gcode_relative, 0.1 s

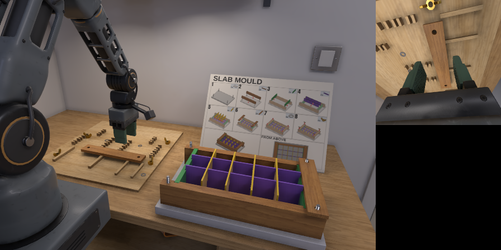R 462 15 101, 0 2 -100, -100 -1 0, 52. Base. Camera -201 -400 463, 88 27 -39, 30 -96 1

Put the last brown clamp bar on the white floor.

G91 G1 X0.6 Y0.6 Z-8.0
